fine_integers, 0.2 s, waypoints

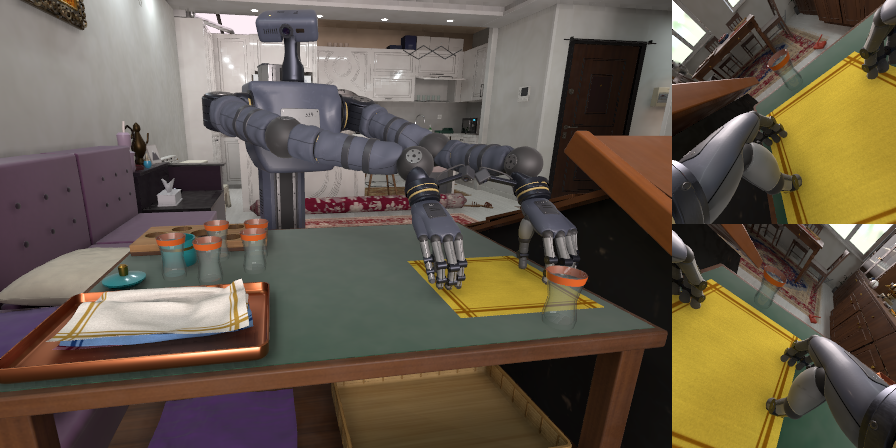R 733 62 20, 5 7 -100, 96 -28 3, 62, tips 15 8 124, 21 85 126, 4 85 125, -13 85 122, -28 88 110. L 783 239 18, 2 -5 -100, -96 27 -3, 62, tips 15 -8 125, 21 -85 126, 4 -85 126, -12 -86 122, -28 -88 110. Base. Camera 1234 -391 286, -88 40 -26, 41 91 0
73296,6161,2050,-24865,-18703,-1276,6174,1516,825,12437,2101,8483,12560,381,8516,12535,-1277,8546,12175,-2776,8813,10959,78336,23940,1805,18858,-24968,749,6195,1479,-816,12463,2100,-8534,12565,366,-8486,12550,-1249,-8578,12187,-2790,-8780,10961,0,0,0

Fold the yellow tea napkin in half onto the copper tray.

73308,6271,1846,-24868,-18706,-1290,6148,1548,850,12434,2095,8454,12559,384,8531,12538,-1272,8518,12175,-2788,8823,10970,78335,23905,1830,19009,-24876,723,6215,1482,-792,12461,2097,-8554,12565,370,-8433,12554,-1245,-8616,12188,-2701,-8714,10959,0,0,5
